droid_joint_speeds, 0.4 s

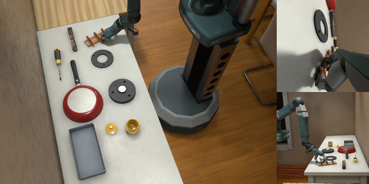R joints 24 55 124 -49 -50, 506 -219 9, 14 -57 -81, 97 24 0, 6, tips 17 31 107, 18 60 108, 6 43 74. Torso joints 755. Base. Camera 793 875 1293, -21 -46 -87, -92 39 2

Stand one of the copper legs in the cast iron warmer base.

[0.00, 0.00, 0.00, 0.00, 0.00, 1.00, 0.003, 0.017, -0.009, 0.005, -0.020, -0.011, 0.000, -0.001, -0.004, 0.000, 0.000, 0.000, 0.000]
